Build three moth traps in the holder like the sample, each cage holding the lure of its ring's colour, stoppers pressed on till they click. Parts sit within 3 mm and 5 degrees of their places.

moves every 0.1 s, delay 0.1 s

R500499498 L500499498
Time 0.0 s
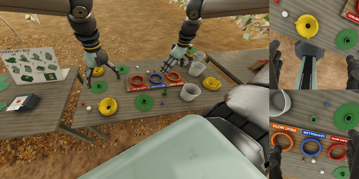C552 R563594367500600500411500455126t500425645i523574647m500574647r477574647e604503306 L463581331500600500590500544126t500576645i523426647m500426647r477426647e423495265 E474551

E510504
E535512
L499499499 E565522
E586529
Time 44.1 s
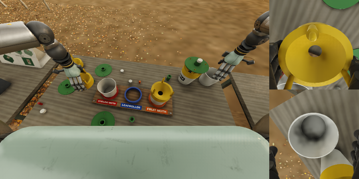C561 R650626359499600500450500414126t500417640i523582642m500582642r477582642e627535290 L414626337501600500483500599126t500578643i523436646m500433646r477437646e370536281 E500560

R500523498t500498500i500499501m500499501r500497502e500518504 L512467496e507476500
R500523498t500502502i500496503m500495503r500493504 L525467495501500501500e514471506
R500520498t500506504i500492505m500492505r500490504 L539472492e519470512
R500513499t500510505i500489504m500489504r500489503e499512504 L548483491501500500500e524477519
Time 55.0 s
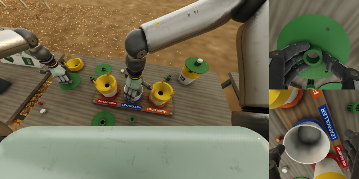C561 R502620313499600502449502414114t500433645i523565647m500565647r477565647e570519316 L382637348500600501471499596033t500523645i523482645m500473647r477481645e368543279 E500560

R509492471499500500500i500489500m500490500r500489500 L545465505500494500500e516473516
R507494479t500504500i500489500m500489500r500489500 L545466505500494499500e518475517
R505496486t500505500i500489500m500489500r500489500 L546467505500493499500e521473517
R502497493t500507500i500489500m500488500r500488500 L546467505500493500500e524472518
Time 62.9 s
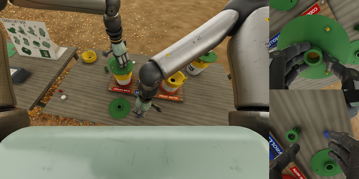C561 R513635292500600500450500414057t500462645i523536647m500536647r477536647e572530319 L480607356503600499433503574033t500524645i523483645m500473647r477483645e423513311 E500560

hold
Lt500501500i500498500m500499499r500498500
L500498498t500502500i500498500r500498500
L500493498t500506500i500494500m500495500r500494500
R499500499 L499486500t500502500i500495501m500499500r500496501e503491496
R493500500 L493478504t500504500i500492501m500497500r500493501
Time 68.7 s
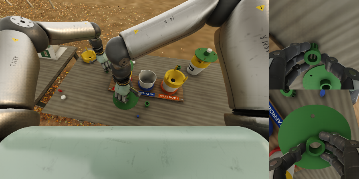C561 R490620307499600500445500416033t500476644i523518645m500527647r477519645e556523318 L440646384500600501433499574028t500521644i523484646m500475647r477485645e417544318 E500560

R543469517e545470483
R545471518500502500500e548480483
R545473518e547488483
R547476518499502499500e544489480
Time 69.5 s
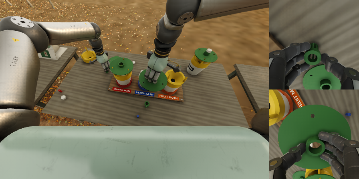C561 R530597324499600500441499419033t500476644i523518645m500527647r477518645e595505300 L440646384500600501433499574028t500521644i523484646m500475647r477485645e417544318 E500560

R549484520500502499500e522490475
R548487520500502499500e521495479
R549490520e520502484
R548498520501502499500e518506489
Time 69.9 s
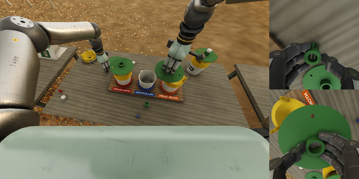C561 R551591333499600500439499421033t500476644i523518645m500527647r477518645e608502289 L440646384500600501433499574028t500521644i523484646m500475647r477485645e417544318 E500560

R545508518e516510494
R532518513500502500500e511513501
R517524506500502500500 Li500501500m500513497r500501500
R506520502501502499500
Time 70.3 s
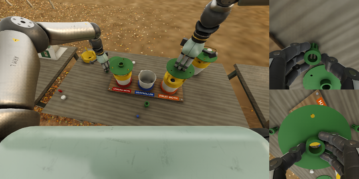C561 R567596341499600500437499422033t500476644i523517645m500527647r477518645e615506285 L440646384500600501433499574028t500521644i523484646m500475647r477485645e416544318 E500560

R501513500
R499507499
R499501499500501500500
hold
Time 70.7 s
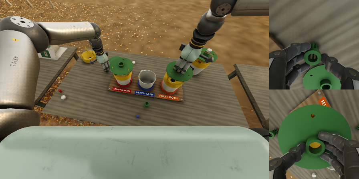C561 R569602341499600500436500423033t500476644i523517645m500527647r477518645e617510287 L440646384500600501433499574028t500521644i523484646m500475647r477485645e417544318 E500560

hold
R499499498
hold
L499500498
hold
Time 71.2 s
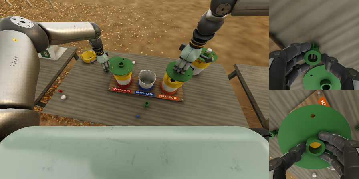C561 R568602341499600500435500424033t500476644i523517645m500527647r477518645e617510287 L440646384500600501433499574028t500521644i523484646m500475647r477485645e417544318 E500560

Rt500506499m500488497
L499500499
hold
hold
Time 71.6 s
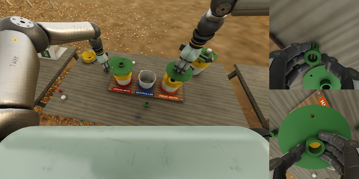C561 R568602341499600500435500424033t500475644i523517645m500527647r477518645e617510287 L440646384500600501433499574028t500521644i523484646m500475647r477485645e416544318 E500560

R499500500
R499501500499499500500
R499503500
R499504499499500501500
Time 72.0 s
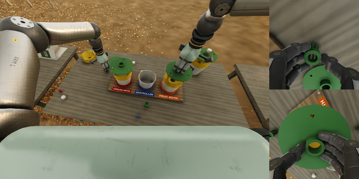C561 R568602341499600499436499423033t500475645i523517645m500526647r477518645e616510288 L440646384500600501433499574028t500521644i523484646m500475647r477485645e416544318 E500560

R499504499 Lt500494499m500514496
R500504499
R500504499
R499505499
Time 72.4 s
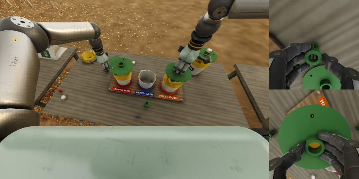C561 R568605341498600499436498423033t500475645i523517645m500526647r477518645e616511288 L440646384500600501433499574028t500522645i523484646m500476647r477485645e416544318 E500560

R499505499 Lt500491498m500512497
R500504499
R500503499
hold
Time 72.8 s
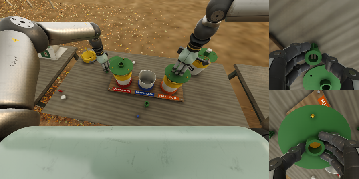C561 R568607341498600499436498423033t500475645i523517645m500526647r477518645e616512289 L440646384500600501433499574028t500522645i523484646m500476647r477485645e417544318 E500560

hold
hold
Rt500504499m500494499 L500496499
R500499499t500499500m500499500 L500490498
Ri500501500m500501500r500501500 L500480498
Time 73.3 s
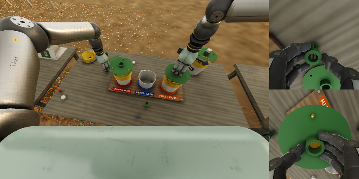C561 R568607342499600499436498423033t500475645i523517645m500527647r477518645e617512289 L440646384500600501433499574028t500522645i523484646m500476647r477485645e417544318 E500560

Rt500499500 L501471498
Rt500499500i500502500m500501500r500502500 L502461498500500499500
R499498498t500498500i500502500r500502500 L503454497499500499500
R499493498t500494500i500506500m500505499r500506500 L505451495
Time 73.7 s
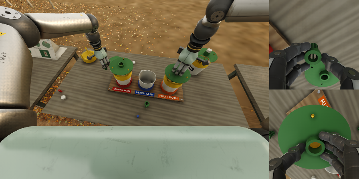C561 R568607341498600499436498423036t500474645i523518645m500528647r477519645e617512289 L440634384500600501433499575028t500521645i523484646m500476647r477485645e415537316 E500560

R499486498t500498500i500505501m500501500r500504501 L509450493
R493479493t500496500i500508501m500503500r500507501 L512450490e509471494
R485475487t500494500i500510501m500505500r500510501e492485496 L516451488e513466492
R474480478501500499500i500509501r500510501 L519455484499500500500e513468491
